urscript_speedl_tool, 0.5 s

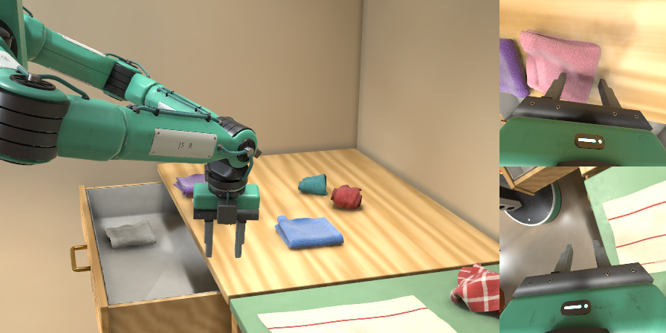R -46 526 1194, -6 99 16, 100 5 8, 40. L -75 675 1832, -3 98 20, 15 20 -97, 64. Base. Camera 846, 0 30 95, 100 0 0

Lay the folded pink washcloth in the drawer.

speedl(in_tool([0.000, 0.000, 0.000, 0.00, 0.00, 0.00]), a=5) # right
rq_move(161) # right
speedl(in_tool([0.001, -0.001, 0.011, 0.00, 0.00, 0.00]), a=5) # left
rq_move(106) # left
set_base([0.000, 0.000, 0.000])
